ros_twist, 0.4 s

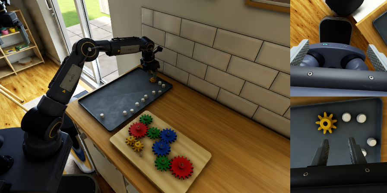R 504 -649 996, 15 -16 -98, -72 -70 0, 36. L 378 -16 1286, 0 0 -100, 0 -100 0, 110. Base. Camera -381 -611 1627, 74 1 -67, -1 -100 -2

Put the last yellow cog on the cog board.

right_twist: {linear: {x: 0.101, y: -0.013, z: -0.059}, angular: {x: -0.05, y: -0.06, z: 0.03}}
right_gripper: {position: 0.036}
left_twist: {linear: {x: 0.000, y: 0.000, z: 0.000}, angular: {x: 0.00, y: 0.00, z: 0.00}}
left_gripper: {position: 0.110}
cmd_vel: {linear: {x: 0.000, y: 0.000}, angular: {z: 0.000}}
